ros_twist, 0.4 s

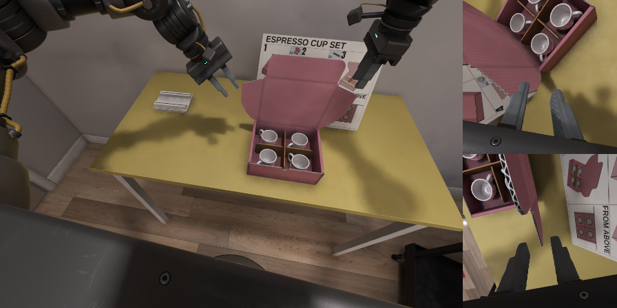R 643 -217 274, 0 4 -100, 100 5 0, 28. L 585 125 233, 12 -54 -83, -44 72 -54, 29. Base. Camera 121 16 584, 56 12 -82, 22 -98 0

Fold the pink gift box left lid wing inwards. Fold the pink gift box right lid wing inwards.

right_twist: {linear: {x: 0.000, y: 0.000, z: 0.000}, angular: {x: 0.00, y: 0.00, z: 0.00}}
right_gripper: {position: 0.028}
left_twist: {linear: {x: 0.060, y: 0.033, z: 0.036}, angular: {x: -0.36, y: 0.86, z: 0.98}}
left_gripper: {position: 0.029}
cmd_vel: {linear: {x: 0.000, y: 0.000}, angular: {z: 0.000}}
